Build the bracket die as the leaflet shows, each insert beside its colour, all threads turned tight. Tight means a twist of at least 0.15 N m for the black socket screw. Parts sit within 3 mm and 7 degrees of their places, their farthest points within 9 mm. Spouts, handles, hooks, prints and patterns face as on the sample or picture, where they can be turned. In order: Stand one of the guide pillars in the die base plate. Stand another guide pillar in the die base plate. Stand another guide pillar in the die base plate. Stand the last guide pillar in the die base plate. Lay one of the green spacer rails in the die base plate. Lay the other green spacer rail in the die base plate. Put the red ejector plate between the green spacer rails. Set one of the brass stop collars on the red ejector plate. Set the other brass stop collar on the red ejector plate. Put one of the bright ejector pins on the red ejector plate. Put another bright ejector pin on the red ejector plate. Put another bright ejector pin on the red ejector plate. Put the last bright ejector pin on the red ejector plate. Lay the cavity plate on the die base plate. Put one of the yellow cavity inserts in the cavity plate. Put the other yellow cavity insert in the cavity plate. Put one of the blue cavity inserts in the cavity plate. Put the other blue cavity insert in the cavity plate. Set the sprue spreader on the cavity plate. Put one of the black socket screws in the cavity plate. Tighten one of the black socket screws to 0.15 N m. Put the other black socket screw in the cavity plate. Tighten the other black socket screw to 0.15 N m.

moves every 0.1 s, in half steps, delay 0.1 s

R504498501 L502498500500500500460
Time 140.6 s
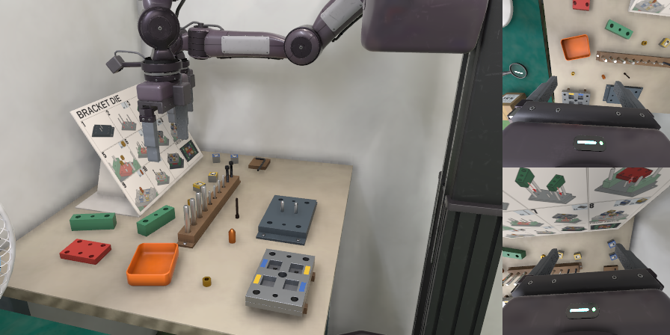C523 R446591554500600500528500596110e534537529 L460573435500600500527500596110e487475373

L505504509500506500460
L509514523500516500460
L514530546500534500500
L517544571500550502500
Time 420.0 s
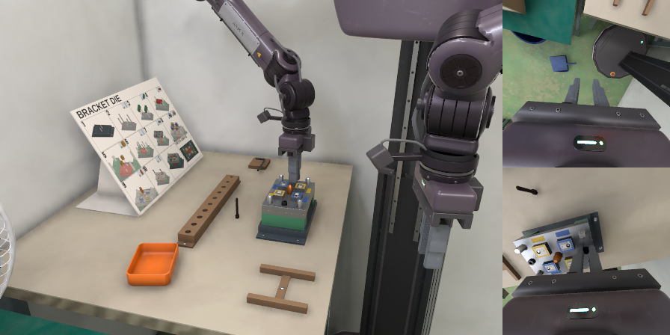C523 R524616491500600500544500590011e472497526 L561592374500600500513500599024e609485331

hold
hold
hold
R502498500500500500500
hold
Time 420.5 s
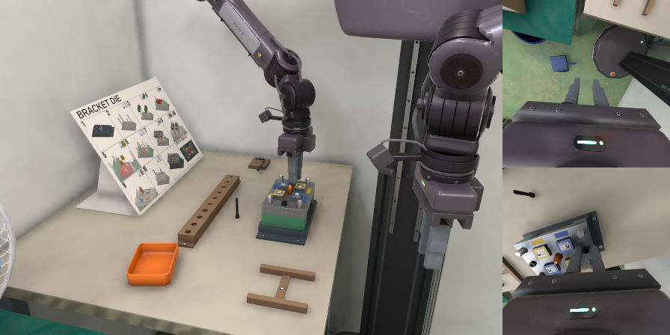C523 R524616491500600500547500588018e473497526 L561592374500600500513500599024e609485331

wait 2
R502500502500452500500
R502502502500404500500
R502502500500388500500
R502500500498386500500
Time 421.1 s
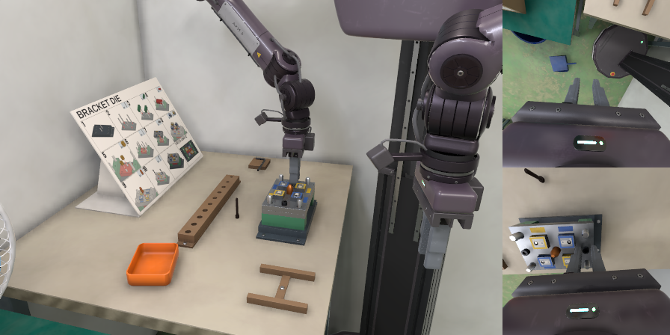C523 R524616491500600500513500599018e472497526 L561592374500600500513500599024e609485331

R502498500498386500500
R502498500500386502500
R502498500500388502500
R504500501500388500500
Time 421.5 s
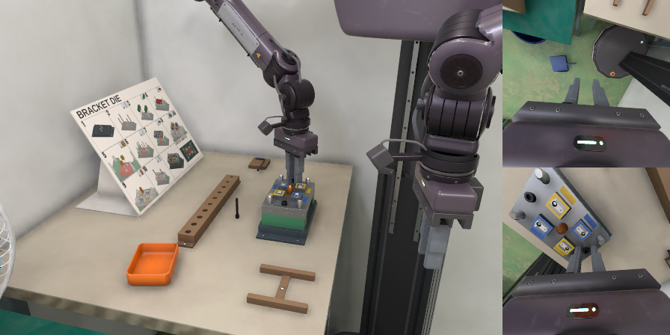C523 R524616491500600500433500574018e472497525 L561592374500600500513500599024e609485331

R502500500500386500500
R502500502500386500500
R502498500498386500500
R504498502498386500500
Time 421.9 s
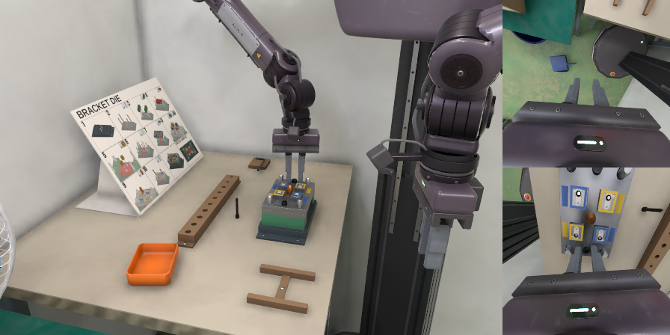C523 R524616491500600500400500497018e471497525 L561592374500600500513500599024e609485331

R502500500498388502500
R502500500500386502500
R502498500500386500500
R502498500500388500500
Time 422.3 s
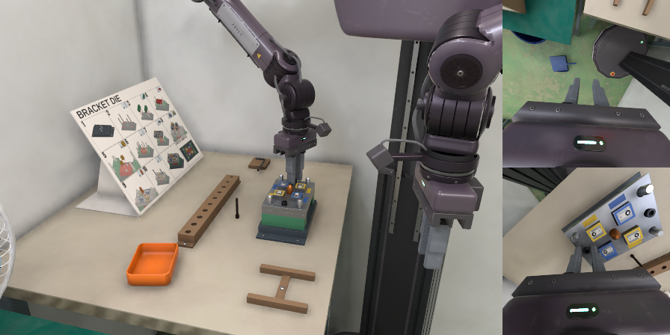C523 R524616491500600500438500422018e471498524 L561592374500600500513500599024e609485331

R504500501500386500500
R504500501498386500500e493502491
R502500502498386500500
R500500500498388502500
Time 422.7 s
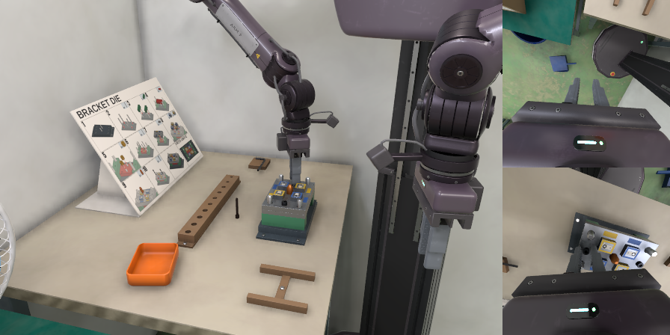C523 R524616491501600500520500402018e470498523 L561592374500600500513500599024e609485331

R504498502500388500500
R504498501500386500500
R502498500498386500500
R502500500498394500483
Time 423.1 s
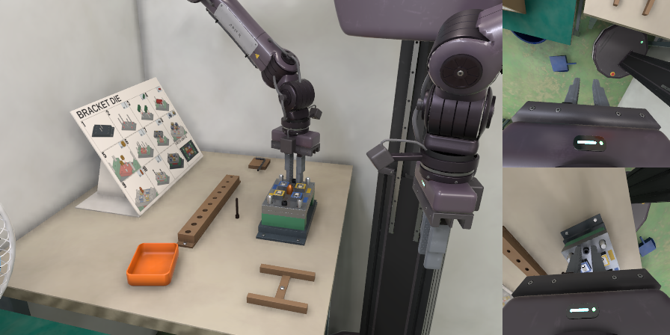C523 R524616491500600500587500451018e469498522 L561592374500600500513500599024e609485331

R502500500500432502500
R504500501500478500500
R504498501500540500500
R504500501500590500500
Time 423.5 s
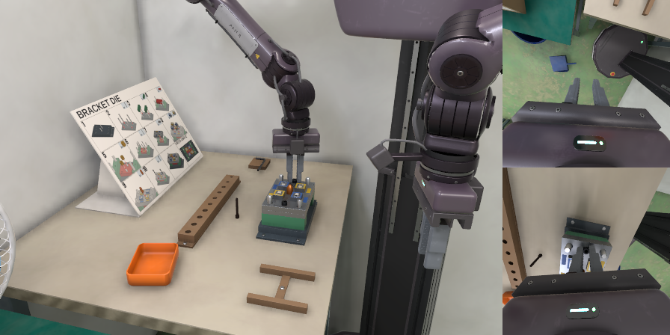C523 R524616491500600500600500501011e469498522 L561592374500600500513500599024e609485331

R504500501500610500500
R504500501500614500500
R504500501500614500500
R504500501500614500500
